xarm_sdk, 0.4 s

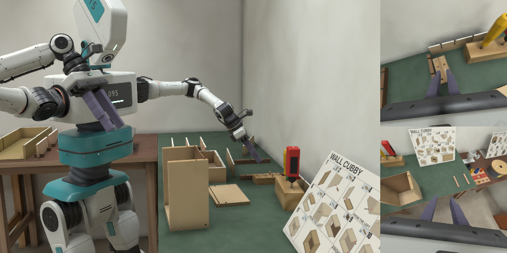R 431 -267 382, 56 15 -82, 26 -97 0, 40. L 506 490 110, 47 30 -83, 52 -85 -1, 18. Base. Camera 1190 -973 577, -57 80 -20, 82 58 -2
right.set_servo_cartesian([431.4, -267.2, 382.2, -179.7, -35.2, 14.7])
right.set_gripper_position(266)
left.set_servo_cartesian([506.4, 490.4, 109.8, -179.4, -34.0, 31.1])
left.set_gripper_position(120)
base.move(0.0, 0.0, 0.0)

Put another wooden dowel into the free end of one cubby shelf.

right.set_servo_cartesian([431.3, -267.3, 382.2, -179.7, -35.2, 14.6])
left.set_servo_cartesian([507.4, 517.3, 95.5, -180.2, -35.0, 36.5])
